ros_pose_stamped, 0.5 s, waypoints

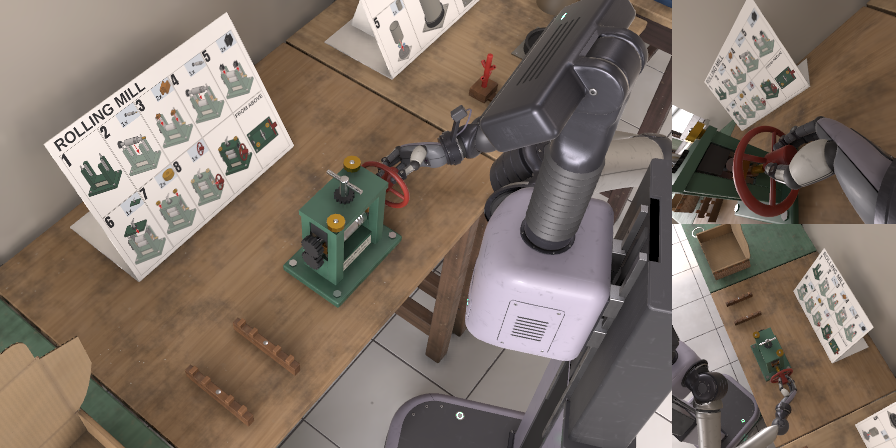R 299 -293 94, 43 90 -2, 82 -40 -42, 18, tips 12 24 104, 18 53 105, 3 57 106, -11 48 102. Base. Camera 169 651 1241, 14 -57 -81, -97 -24 0
pose: {position: {x: 0.2988, y: -0.2930, z: 0.0940}, orientation: {x: -0.670, y: -0.243, z: -0.500, w: 0.493}}
gripper: {position: 0.0182}
thumb: {thumb_x: 0.0118, thumb_y: 0.0244, thumb_z: 0.1042}
index: {index_x: 0.0179, index_y: 0.0531, index_z: 0.1053}
middle: {middle_x: 0.0030, middle_y: 0.0574, middle_z: 0.1059}
ring: {ring_x: -0.0109, ring_y: 0.0482, ring_z: 0.1018}
base: {forward: 0.0000, left: 0.0000, turn_left: 0.000}

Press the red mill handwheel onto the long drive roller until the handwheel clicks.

pose: {position: {x: 0.2969, y: -0.2898, z: 0.0935}, orientation: {x: -0.664, y: -0.241, z: -0.503, w: 0.498}}
gripper: {position: 0.0031}
thumb: {thumb_x: 0.0154, thumb_y: 0.0426, thumb_z: 0.0981}
index: {index_x: 0.0170, index_y: 0.0434, index_z: 0.1022}
middle: {middle_x: 0.0038, middle_y: 0.0456, middle_z: 0.1017}
ring: {ring_x: -0.0109, ring_y: 0.0480, ring_z: 0.1017}
base: {forward: 0.0001, left: 0.0000, turn_left: 0.001}
